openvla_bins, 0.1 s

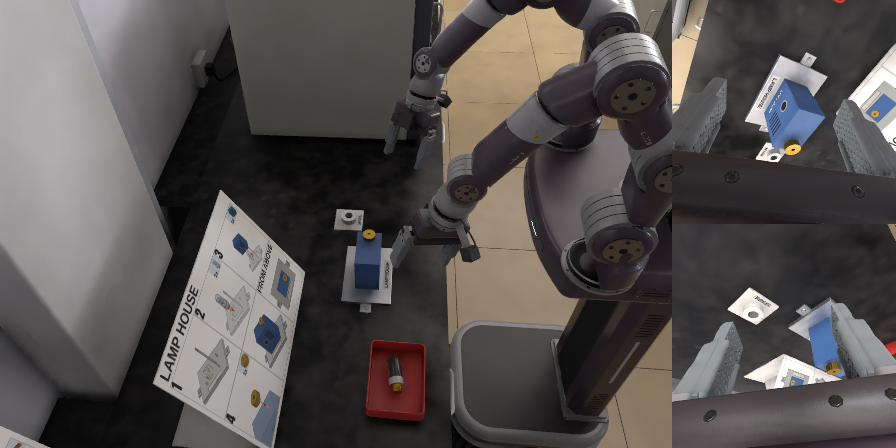R 162 -162 1319, -21 84 51, 75 47 -46, 78. L 163 65 1081, -23 62 75, -95 1 -30, 94. Base. Camera 1047, -4 -67 -74

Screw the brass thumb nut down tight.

done
